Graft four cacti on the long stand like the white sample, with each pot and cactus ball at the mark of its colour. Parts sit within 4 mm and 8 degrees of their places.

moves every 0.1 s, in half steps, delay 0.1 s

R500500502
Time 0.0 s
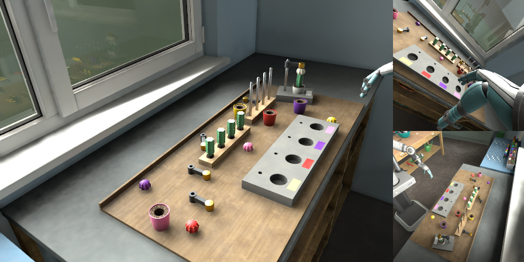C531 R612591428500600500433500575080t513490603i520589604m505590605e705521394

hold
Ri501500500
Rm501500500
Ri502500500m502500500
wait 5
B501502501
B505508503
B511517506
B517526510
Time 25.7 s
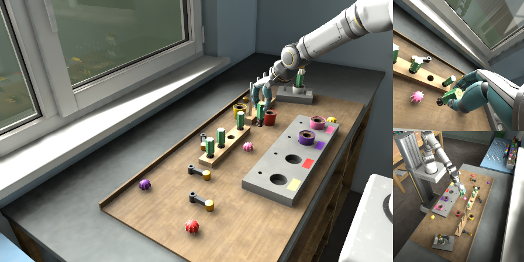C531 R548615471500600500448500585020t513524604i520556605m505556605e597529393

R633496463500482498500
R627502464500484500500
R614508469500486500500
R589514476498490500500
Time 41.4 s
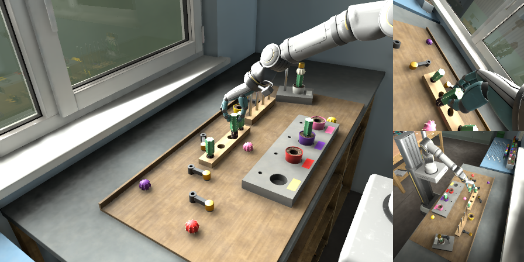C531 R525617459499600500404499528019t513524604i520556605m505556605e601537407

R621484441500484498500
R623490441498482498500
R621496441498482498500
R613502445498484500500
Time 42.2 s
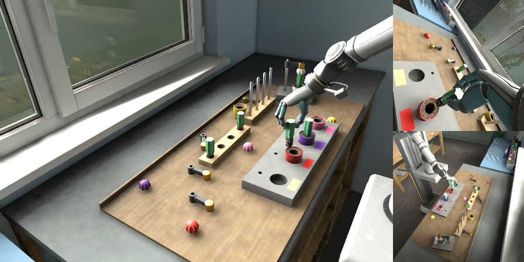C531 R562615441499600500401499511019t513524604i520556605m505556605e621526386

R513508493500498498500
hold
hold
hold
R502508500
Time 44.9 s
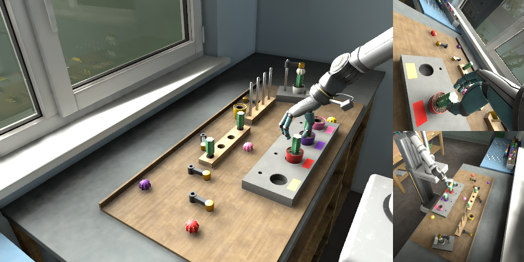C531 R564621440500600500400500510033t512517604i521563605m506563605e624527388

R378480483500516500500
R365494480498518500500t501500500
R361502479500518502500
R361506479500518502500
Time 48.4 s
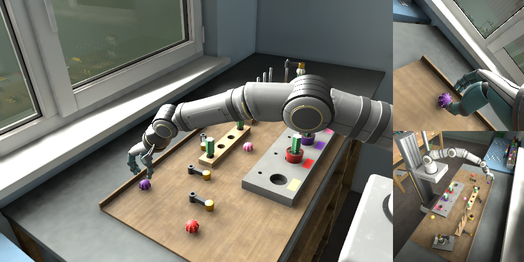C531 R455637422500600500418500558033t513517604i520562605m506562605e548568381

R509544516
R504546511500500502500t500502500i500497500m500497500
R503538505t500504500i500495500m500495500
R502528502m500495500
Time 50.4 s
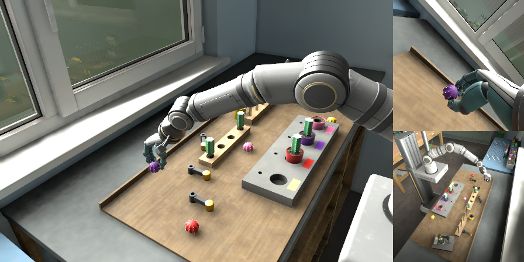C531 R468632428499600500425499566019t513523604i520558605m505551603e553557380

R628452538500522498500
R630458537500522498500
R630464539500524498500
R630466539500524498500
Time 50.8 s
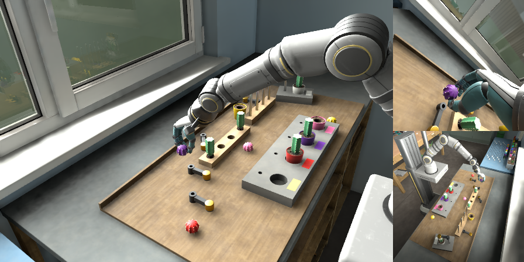C531 R489624434499600500434499575019t513523604i520558605m505551603e563541377

R630470539500524498500
R632472539498522498500
R633476541498522498500
R633478541500522498500
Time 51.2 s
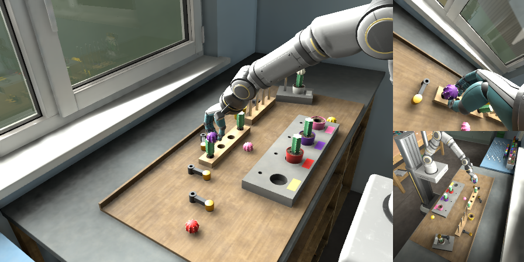C531 R510619441499600500444500583019t513523604i520558605m505551603e574532375

R631480541500522498500
R630480539500524500500
R631480541500522500500
R632482539500524500500
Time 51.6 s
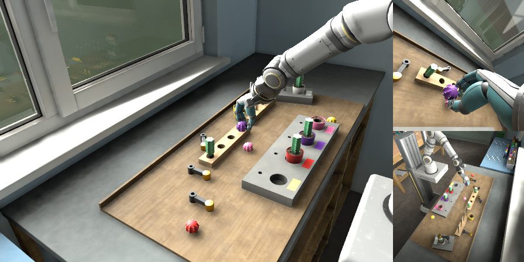C531 R532616448499600500456500590019t513523604i520558605m505551603e585526374

R633486541500522498500
R632488539500522498500
R633490541500522498500
R630490539500522498500
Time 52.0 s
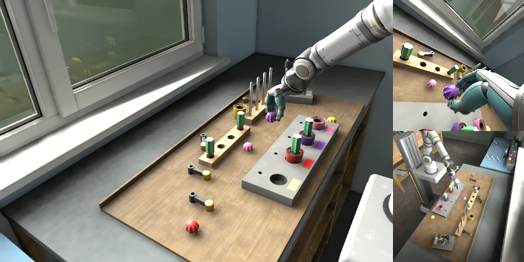C531 R554613454499600500467500595019t513523604i520558605m505551603e595523374

R622494539500522500500
R611498535500520500500
R587506527500516500500
R561510520500512498500
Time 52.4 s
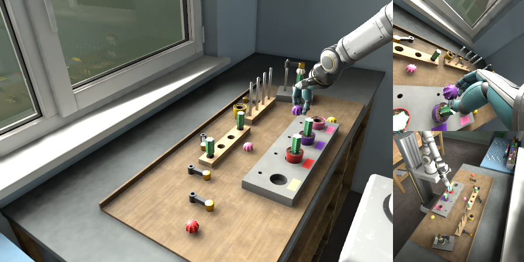C531 R575612461499600500479500598019t513523604i520558605m505551603e602522374

R535510511
hold
hold
R500502502t503509498i499491498
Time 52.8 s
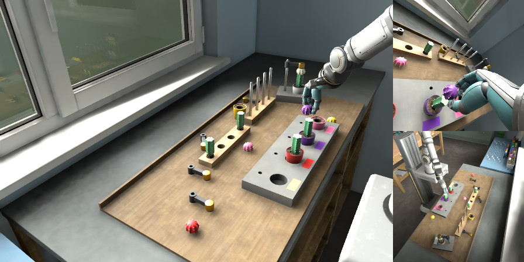C531 R581614462500600500483500599019t513523604i520558605m505551603e602522375

hold
hold
hold
R498504502
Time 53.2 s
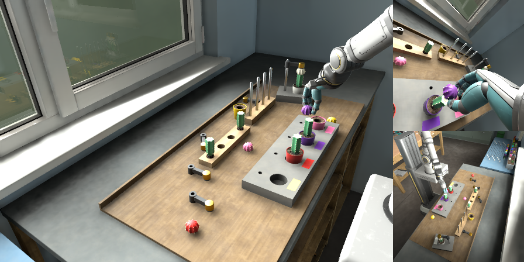C531 R581614462500600500483500599019t514523604i520558605m505551603e602522375

R500510502
R500516502
R500520502
R500520500
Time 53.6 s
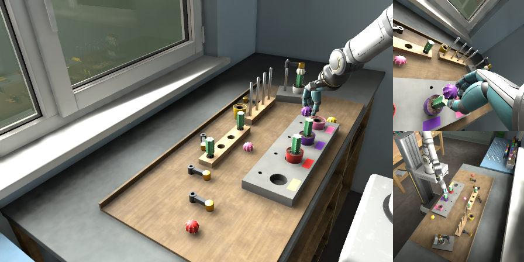C531 R581616463500600500483500599019t514523604i520558605m505551603e601522376

R500520500
R498516500
R498512500
hold
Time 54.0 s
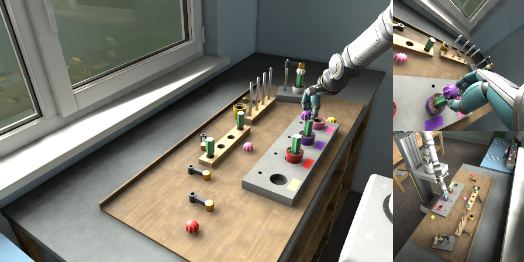C531 R581619463500600500483500599019t514523604i520558605m505551603e600523377

hold
R500500502
hold
hold
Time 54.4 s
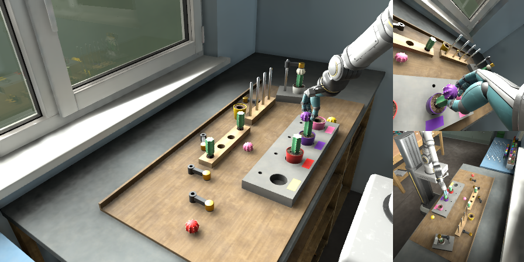C531 R581620463500600500483500599019t514523604i520558605m505551603e600523378

hold
Rt501504499i499495499
Rt499500500i500499500
R500498500t500499500i500501500m500501500
Rt500499500i500502500m500502500
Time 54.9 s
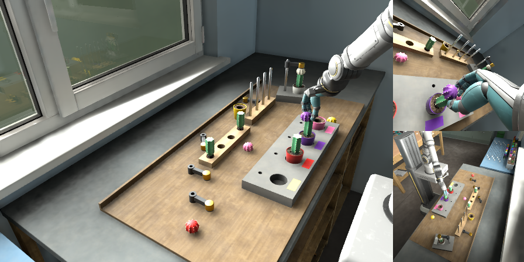C531 R581619463500600500483500599021t513521604i520558606m505551603e600523378

R498494500t501498500i500502500m500503500
R498490502t501497500i500503500m500504500
R498480502t500493500i500507500m500511501
R496470501i500505499m500511501
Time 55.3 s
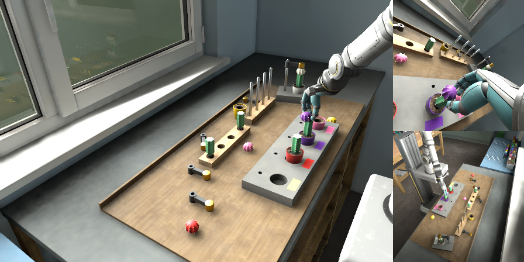C531 R581618463500600500483500599026t514519604i520562606m506555603e600523378

R480458500500498500500t499495500m500509501
R455450501500494500500t499503500i500496500m500499501
R425458501500490500500t500505500i500498501m500499501
R400470502500490500500t500509499i500497500m500496500
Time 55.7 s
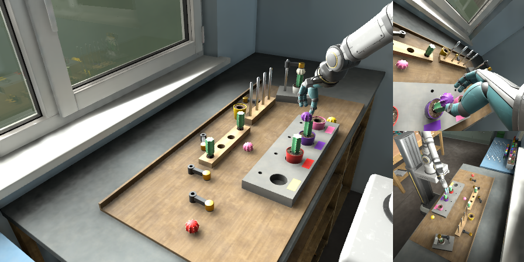C531 R576612463500600500481500598035t513515604i520564605m506563605e602522375

R386484500500488500500t500501500i500497500m500498500
R382494499500488500500t500502500
R388500500500488500500t500498501
R398506500500490502500
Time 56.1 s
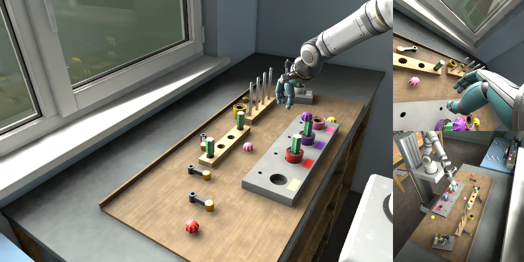C531 R558609463500600500475500597028t513520604i520561605m506560605e596523375

R420512500500492502500
R443514499t500499500
R469512500500496500500
R486506501
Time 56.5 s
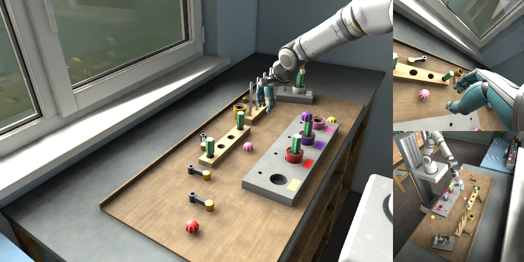C531 R545611462500600500471500596029t513518605i520560605m506560605e588526377

hold
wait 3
B500499500
B500493500
B500481500
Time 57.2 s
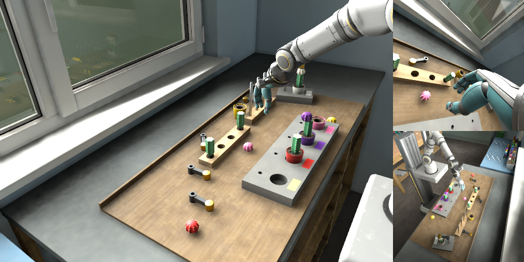C531 R544611462500600500470500595030t513518605i520560605m506560605e587526378

B500467500
B500455500
B500445500
B500439500
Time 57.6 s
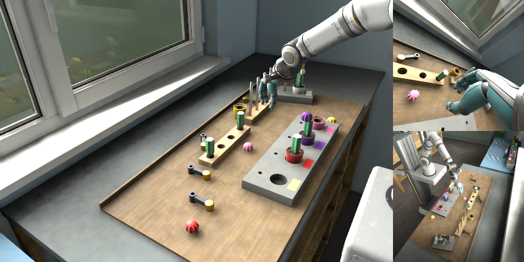C531 R551611472500600500470500595030t513518605i520560605m506560605e594526388

B500435500
B500435500
B500438500
B500445500
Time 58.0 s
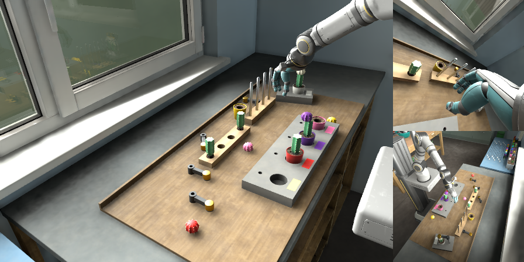C531 R566611494500600500470500595030t513518605i520560605m506560605e609526409

B500454500
B500466500
B500479500
hold
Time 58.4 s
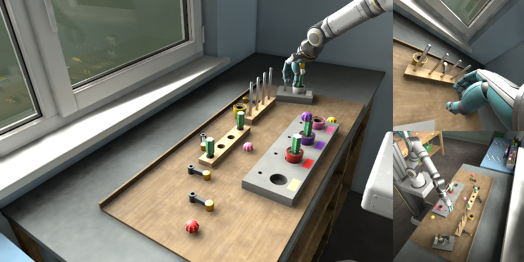C531 R578611511500600500470500595030t513518605i520560605m506560605e620526425

hold
hold
hold
hold
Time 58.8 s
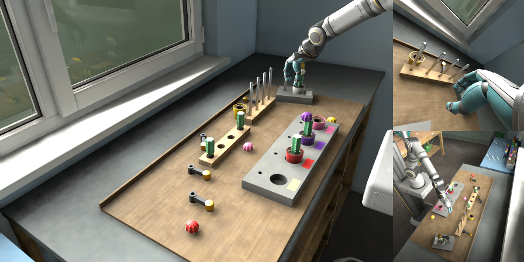C531 R579611511500600500470500595030t513518605i520560605m506560605e621526427

R490484502500498500500
R474468501500496500500
R445458501500494500500
R417460502500492500500
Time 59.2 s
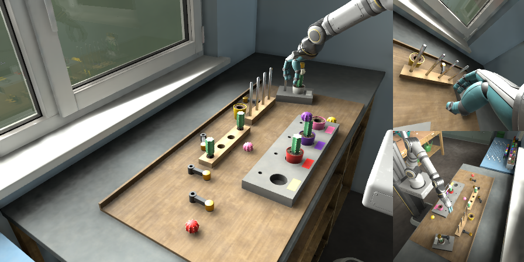C531 R577609512500600500469500595030t513518605i520560605m506560605e622526427

R390468502500490500500
R376476502500488500500
R376486502500488500500
R386494502500488502500
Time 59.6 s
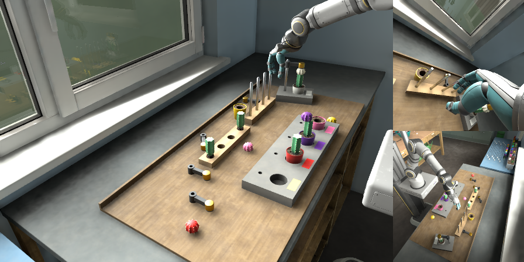C531 R561603512500600500464500593030t513518605i520560605m506560605e615529428

R411504502500490502500
R435510501
R465510501
R484506501
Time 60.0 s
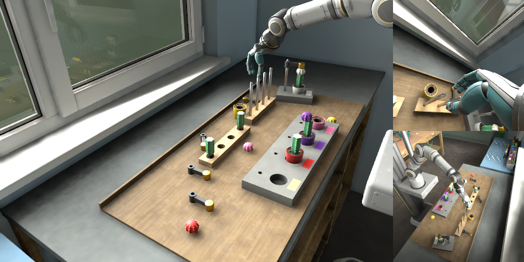C531 R545603512500600500459500591030t513518605i520560605m506560605e607535431

hold
hold
hold
R500520502500498500500t500505500i500495500m500495500
R500544502
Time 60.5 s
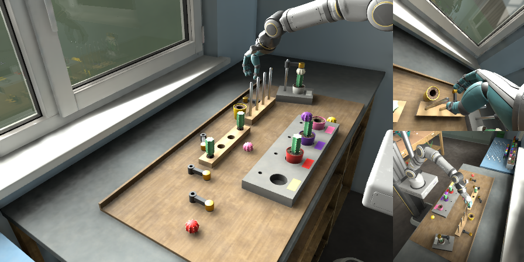C531 R543604512500600500458500591030t513518605i520560605m506560605e606536432

R500564502t500505500i500495500m500495500
R500568500t500505500i500495500m500495500
R500558500t500502500i500498500m500499500
R500542500t500504499i500497499m500498499
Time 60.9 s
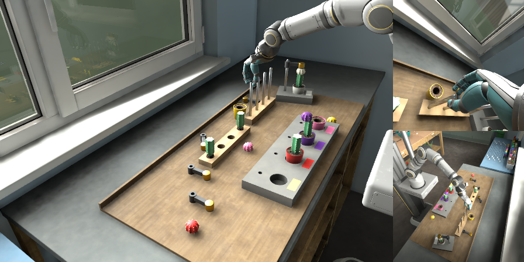C531 R543613512500600500458500591018t513523605i520555605m506554605e603538433

R502526500t500502500i500499500m500499500
Rt500502500i500498500
Rt500505499i499497500m500497500
Rt499501500i500498500m500499500
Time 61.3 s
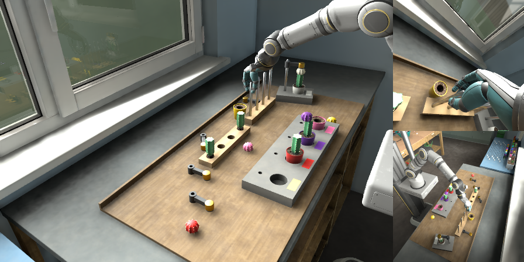C531 R543618512500600500458500591013t513526604i520552605m505553605e602540434

R500498502t499504500i500495500m500495500
hold
Rt500504500i500495500m500495500
Ri500495500m500495500
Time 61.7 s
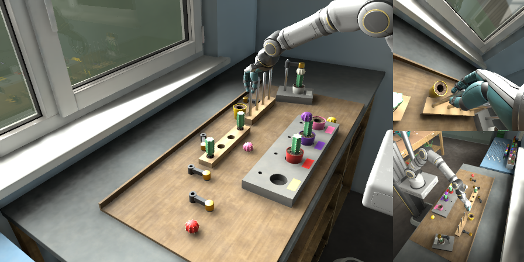C531 R543618512500600500458500591006t512530604i520548605m506549605e602540434

Rt500501500m500499500
Rt501505499i499498499m500498499
Rt501508497m499498498
Rt501507498
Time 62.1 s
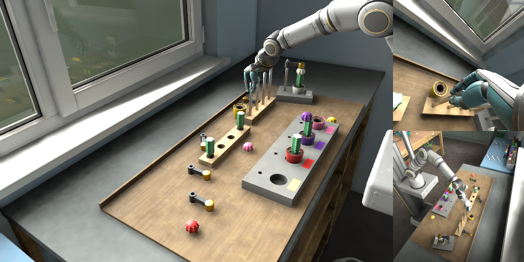C531 R543618512500600500458500591003t512530605i520545606m506547606e602540434

Ri500497499m500497499
Rt500505499
Ri499496499
hold
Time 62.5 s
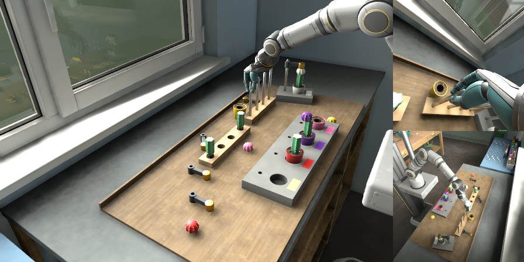C531 R543618512500600500458500591002t513531604i521546606m505547605e602540434

hold
hold
R500500500
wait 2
R500480500
R500460498i500497499
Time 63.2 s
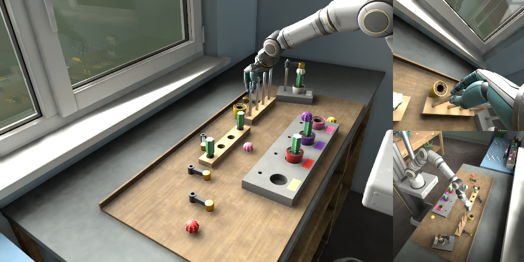C531 R543618512500600500458500591002t513531605i520545606m506547606e602540434

R501432485500502500500
R506418468500506500500
R511426433500510500500
R515446401500514500500
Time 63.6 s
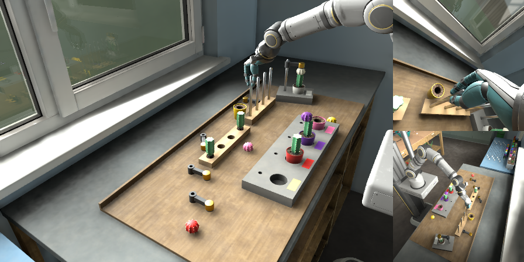C531 R543609510500600500459500591002t513531605i521545606m506547606e605537431

R518468378500514498500
R521480369500516498500
R522490367500516498500
R522494365500516500500
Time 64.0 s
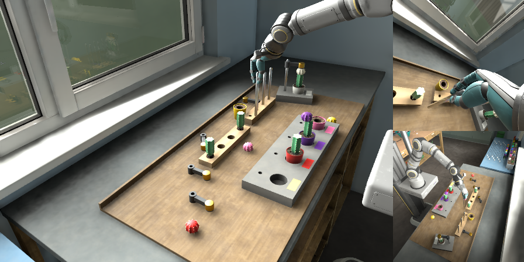C531 R546602492500600500466500594002t513531605i521545606m506547606e612529418

R522500365498516500500
R522504367498516498500
R522508375500514498500
R520512386500514498500
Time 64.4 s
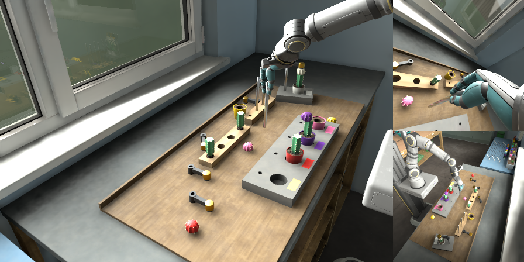C531 R549602469500600500474500597002t513531605i521545606m506547606e622524409

R516514405500512500500
R513518424500510500500
R508520449
R507522472500504498500
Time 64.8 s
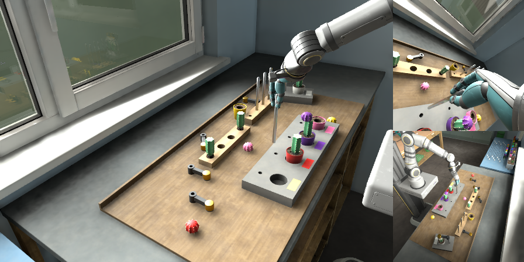C531 R552604452500600501481499598002t513531605i521545606m506547606e628523408

R502520489
R501518496
R500514500498500500500
R500510502
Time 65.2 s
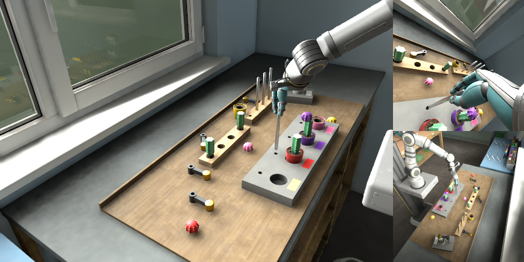C531 R553607448501600501483500599002t513531605i521545606m506547606e627523407

R500506502
hold
hold
hold
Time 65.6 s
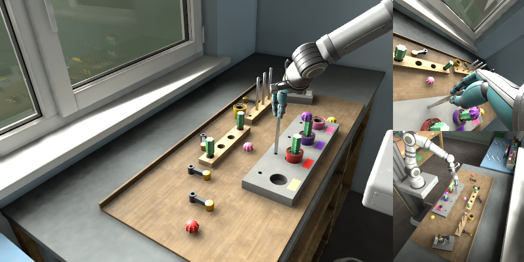C531 R553609448500600500483500599002t513531605i521545606m506547606e626523406

R501500506
R504500509
hold
hold
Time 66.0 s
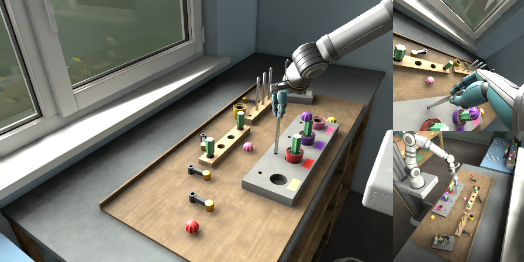C531 R553609449500600500483500599002t513531605i521545606m506547606e626523406

hold
hold
R498502500
R498504498
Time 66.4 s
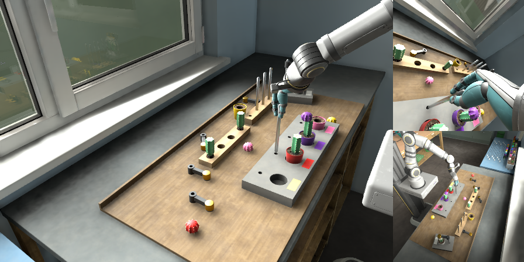C531 R554609449500600500483500599002t513531605i521545606m506547606e627523407

R498506498
R500506500
hold
R500504502
